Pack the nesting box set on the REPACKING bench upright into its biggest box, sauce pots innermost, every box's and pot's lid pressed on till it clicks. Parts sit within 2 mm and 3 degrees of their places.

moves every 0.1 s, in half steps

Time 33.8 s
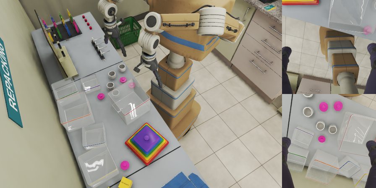C556 R459686451500600500573500431126t500426646i500574647e451606506 L503691403500600500427500569126t500575646i500426647e558610400

R503498503 L504498502
hold
hold
L501498501
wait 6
E490497
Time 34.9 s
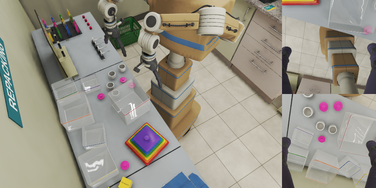C556 R459686451500600500573500431126t500426646i500574647e451606506 L503691403500600500427500568126t500575646i500426647e558610400

E465490
E434481
E410475
E405473
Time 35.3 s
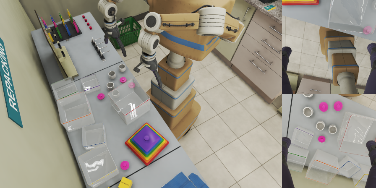C556 R459686451500600500573500431126t500426646i500574647e451606506 L503691403500600500427500568126t500575646i500426647e558610400

E421478
E451486
hold
hold
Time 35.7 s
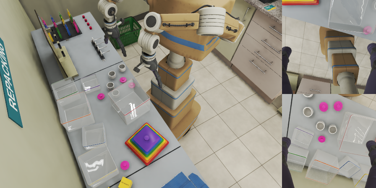C556 R459686451500600500573500431126t500426646i500574647e451606506 L503691403500600500427500568126t500575646i500426647e558610400

hold
hold
hold
hold
R504488501t500508500i500492500 L520498496
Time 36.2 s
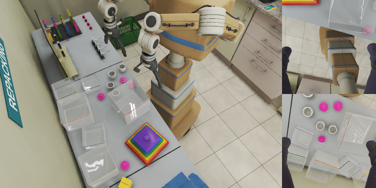C556 R459686452500600500573500431126t500426646i500573647e451606506 L503691403500600500427500569126t500575646i500426647e558610400

R504484501500498500500t500512500i500488500e513488500 L539498490
R511504499500494500500t500511500i500489500 L565496481
R516536501500490500500t500508499i500490499 L588496476
R523568501500482500500t500506500i500489500 L600498472
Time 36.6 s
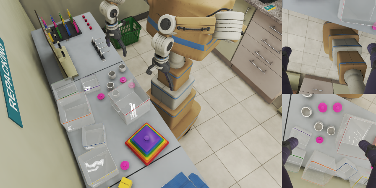C556 R461690451500600500577500436101t500440646i500558647e452606505 L519691398500600500427500568126t500575646i500426647e570608392

R527590502499476502500t500505500i500489500 L605498469
R529602501499474502500t500506500i500488500 L607498468
R529604501500474500500t500507500i500489497e488554460 L607498470e599496482
R528602503498474499500t500508500i500489492e493554458 L600498472e594492495
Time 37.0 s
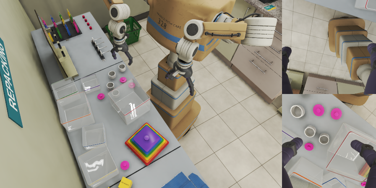C556 R467714451500600501588501453079t500448646i500544645e448617497 L542692391499600500427499568126t500575646i500426647e592608384

R530602504498474499500t500508500i500487485e497560457 L592496475e583502496
R528602503498474499500t500508498i500488487e500566456 L569496483
R524606504498476499500t500508494i500489491e504572457 L546498488
R518606504498482499500t500508491i500490497 L521498494
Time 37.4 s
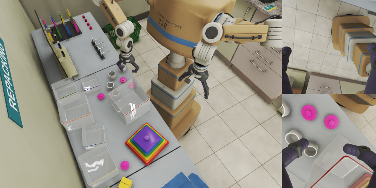C556 R473737451500600501595500470053t500459642i500528631e448631488 L555692387499600500427499568126t500575646i500426647e608610383

R514604502498486499500t500510488i500494499
R511602504497488501500t500511489i500495500
R507592504497494501500t500509493i500497500e503586484 L501496504
R503570503500498500500t500507497e497580495
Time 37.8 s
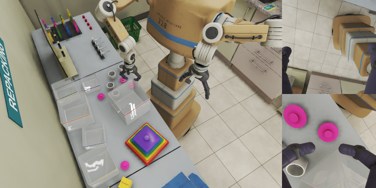C556 R475759451500600501597500477034t500471630i500522631e449650482 L555691386500600500427500568126t500575646i500426647e609609383

R501544504t500505499e497558501
R501520504t500505500e497534503
R499504502497500501500t500504500i500499500
Rt500506499i500494498
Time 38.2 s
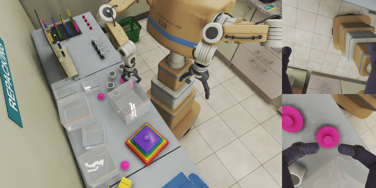C556 R475764451500600500597500477027t500477630i500521630e449658482 L555692387500600500427500568126t500575646i500426647e609610383

R499496502t500500499i500497499
Rt500500501i500501500
Rt500499501i500503501
R501496504 L500496506
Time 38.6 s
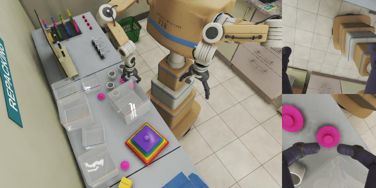C556 R475764451500600500597500477026t500478630i500521630e449658482 L555691387500600500427500568126t500575646i500426647e609610383

R501494504 L500494506
L500494506
hold
hold
R499508504
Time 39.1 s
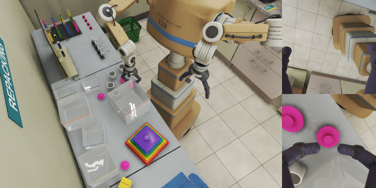C556 R475763451500600500597500477026t500478630i500521630e449657483 L555691387500600500427500569126t500575646i500426647e609609384

R499520504e499526504
R499526502e498536508
R499528502
R499524502
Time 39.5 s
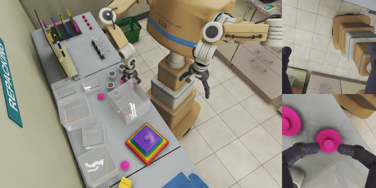C556 R475769451500600500597500477026t500478630i500521630e449664483 L555691387500600500427500569126t500575646i500426647e609609384

R499518502
hold
hold
hold
Rt500506500i500495500
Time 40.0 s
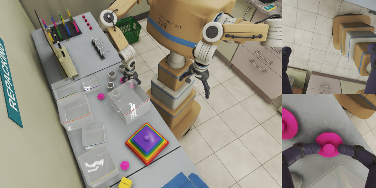C556 R475772451500600500597500477026t500478630i500521630e449666483 L555691387500600500427500568126t500575646i500426647e609609384

hold
hold
Rt500503500i500495500
Ri500495500
Rt500498500i500499500
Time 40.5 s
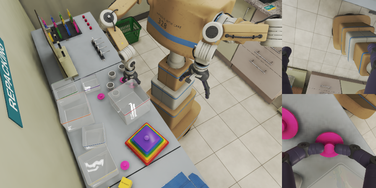C556 R475772451500600500597500477014t500484630i500515631e449666483 L555691387500600500427500568126t500575646i500426647e609609384

Rt500501498i500496497
Rt500504496i500492495
Rt500507496i500490494
hold
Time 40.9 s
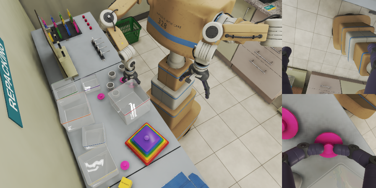C556 R474772451500600500597500477012t500484629i500514629e449666483 L555691387500600500427500568126t500575646i500426647e609609384

R501490503t500507497i500490495
R501476504
R496458513500502500500i500489495
R489440528500506500500
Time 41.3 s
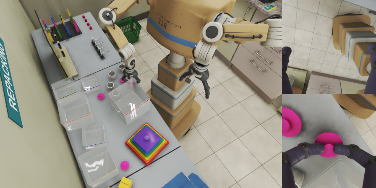C556 R474767452500600500597500477012t500485629i500514630e447662484 L555691387500600500427500568126t500575646i500426647e609609384

R477444551500514500500
R467468575501520498500
R457484591501524498500e445486572
R455494599500526500500e449490578
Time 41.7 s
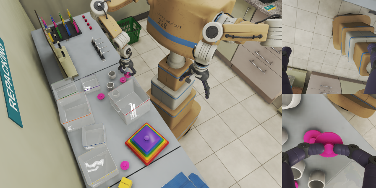C556 R467759467500600500593500463012t500485629i500514630e436656497 L555691387500600500427500568126t500575646i500426647e609609384

R459500594500524500500e457496579
R461500588502522501500e463502581
R467498574502518501500e470512579
R477500551500514500500e481516563
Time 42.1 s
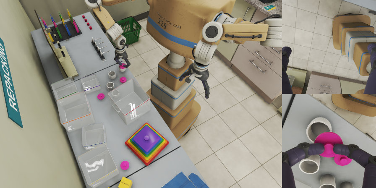C556 R459759485500600500586500448012t500485629i500514630e428657515 L555691387500600500427500568126t500575646i500426647e609610384

R486500529500508500500e490508537
R496498511
R501498503502500501500 L502498501
hold
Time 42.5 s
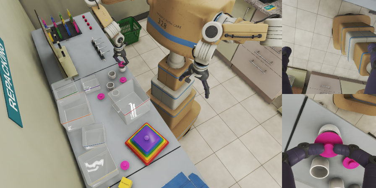C556 R457759489500600500584500445012t500485629i500514630e426658520 L555691387500600500427500568126t500575646i500426647e609610384

hold
hold
hold
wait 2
R502510501
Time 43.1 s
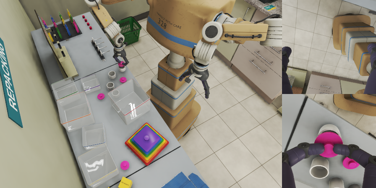C556 R457759489500600500584500445012t500485629i500514630e426658520 L555691387500600500427500568126t500575646i500426647e609609384

R503520499
R503522499
R500518500498502499500
R501516503
